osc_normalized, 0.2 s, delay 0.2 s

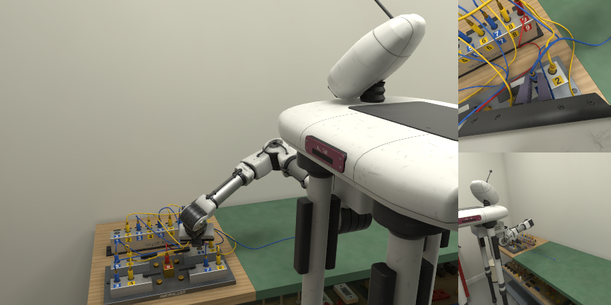R 623 326 85, 64 -17 -75, -25 -97 0, 13. Base. Camera -578 532 774, 92 -25 -29, -27 -96 -2

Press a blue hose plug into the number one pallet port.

[0.003, 0.000, -0.028, 0.000, 0.000, 0.000, 1.00, 0.000, 0.000, 0.000]
